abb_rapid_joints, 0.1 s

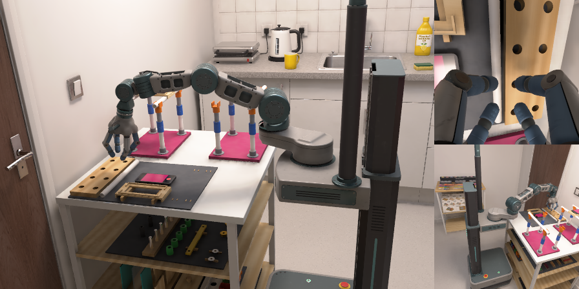R joints 25 -40 58 46 7 62 52, 788 51 912, 25 1 -97, 70 -69 18, 40, tips 0 -30 157, 29 0 157, 0 29 157, -29 0 157. Torso joints 575. Base. Camera -64 1465 1578, 28 -88 -38, -96 -28 -6
MoveAbsJ [25.3,-39.5,57.5,45.9,6.9,62.2,51.7], vmax, fine, tool0;
g_MoveTo 39.6;
Set_thumb [0.0,-29.7,157.4];
Set_index [29.4,0.0,157.5];
Set_middle [0.0,28.9,157.3];
Set_ring [-29.3,0.0,157.2];
Set_torso [575.2];
Set_base [0.0,0.0,0.0];

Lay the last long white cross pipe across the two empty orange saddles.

MoveAbsJ [19.3,-33.2,62.5,39.8,7.5,62.1,50.7], vmax, fine, tool0;
g_MoveTo 39.9;
Set_thumb [0.0,-29.9,157.4];
Set_index [29.0,0.0,157.4];
Set_middle [0.0,28.8,157.3];
Set_ring [-29.7,0.0,157.1];
